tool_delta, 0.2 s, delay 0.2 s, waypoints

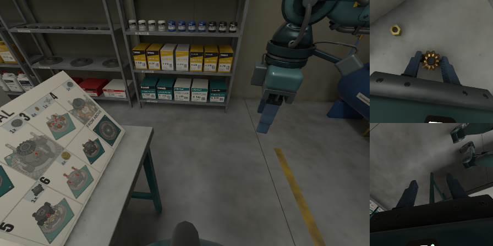R 172 220 283, 1 100 0, -35 0 -94, 62. L -635 459 402, -29 87 39, 80 1 60, 42. Base. Camera 475, 0 64 77, 100 0 0

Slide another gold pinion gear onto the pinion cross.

R500500500 L500500500500499500490 B500500500
